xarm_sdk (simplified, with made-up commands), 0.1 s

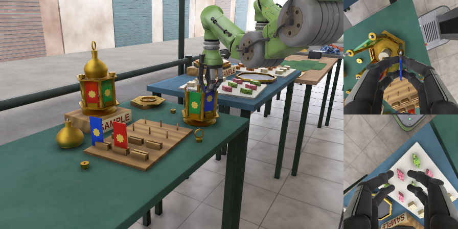R 392 -461 202, 0 0 -100, 61 79 0, 28, tips 19 -22 146, 18 22 146, -18 22 146, -18 -22 146. L 442 -70 148, -1 0 -100, -90 43 0, 0, tips 19 6 146, 18 -8 146, -18 -6 146, -18 7 146. Base. Camera -38 878 422, 54 -77 -34, -82 -57 0
right.set_servo_cartesian([391.6, -461.1, 202.2, -179.8, -0.1, 142.4])
right.set_gripper_position(191)
right.move_thumb(18.8, -22.2, 146.4)
right.move_index(18.4, 22.3, 146.5)
right.move_middle(-18.4, 22.2, 146.4)
right.move_ring(-18.4, -22.1, 146.4)
left.set_servo_cartesian([441.7, -70.2, 148.5, 179.8, -0.2, -115.4])
left.set_gripper_position(0)
left.move_thumb(18.7, 5.6, 145.6)
left.move_index(18.4, -7.8, 145.6)
left.move_middle(-18.4, -6.0, 146.0)
left.move_ring(-18.4, 7.4, 145.8)
base.move(0.0, 0.0, 0.0)

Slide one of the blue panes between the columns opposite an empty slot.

right.set_servo_cartesian([391.4, -461.1, 202.3, -179.8, -0.1, 142.4])
right.set_gripper_position(193)
right.move_thumb(18.1, -22.6, 146.3)
right.move_index(18.4, 22.6, 146.5)
right.move_middle(-18.4, 22.9, 146.4)
right.move_ring(-18.4, -21.9, 146.4)
left.set_servo_cartesian([440.7, -70.1, 145.8, 179.8, -0.2, -115.4])
left.move_thumb(18.7, -14.1, 133.8)
left.move_index(18.4, 21.2, 127.7)
left.move_middle(-18.4, 23.6, 127.4)
left.move_ring(-18.4, -22.0, 127.3)
base.move(0.0, 0.1, 0.0)
